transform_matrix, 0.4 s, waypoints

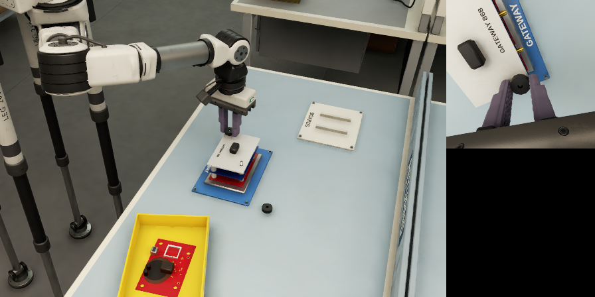R 648 127 83, 0 1 -100, -100 -7 0, 23. Base. Camera 1214 -690 837, -45 63 -63, 81 59 1
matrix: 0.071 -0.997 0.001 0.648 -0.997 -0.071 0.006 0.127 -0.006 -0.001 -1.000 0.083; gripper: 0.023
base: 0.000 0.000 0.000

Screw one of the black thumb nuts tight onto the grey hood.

matrix: 0.031 -1.000 0.001 0.650 -1.000 -0.031 0.005 0.127 -0.005 -0.001 -1.000 0.084; gripper: 0.038
